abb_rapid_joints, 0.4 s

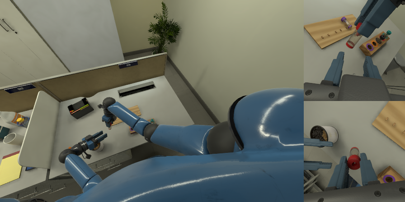R joints -36 31 67 19 -93 169, 486 173 178, -12 31 -94, 74 -61 -29, 26. L joints 37 -6 93 62 -93 -75, 434 234 150, 46 -75 -47, -72 -63 30, 42. Torso joints 758. Base. Camera 97 -25 922, 53 -19 -83, -33 -94 0
T_ROB_R: MoveAbsJ [-36.4,30.8,67.3,18.8,-92.6,169.2], vmax, fine, tool0;
T_ROB_R: g_MoveTo 25.6;
T_ROB_L: MoveAbsJ [36.7,-6.2,93.4,61.7,-93.3,-75.3], vmax, fine, tool0;
T_ROB_L: g_MoveTo 42.4;
Set_torso [758.2];
Set_base [0.0,0.0,0.0];

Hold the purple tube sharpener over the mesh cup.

T_ROB_R: MoveAbsJ [-28.3,22.2,83.9,9.7,-104.1,168.2], vmax, fine, tool0;
T_ROB_R: g_MoveTo 17.7;
T_ROB_L: MoveAbsJ [8.4,2.8,93.7,36.2,-90.3,-29.9], vmax, fine, tool0;
Set_base [0.0,0.1,0.0];
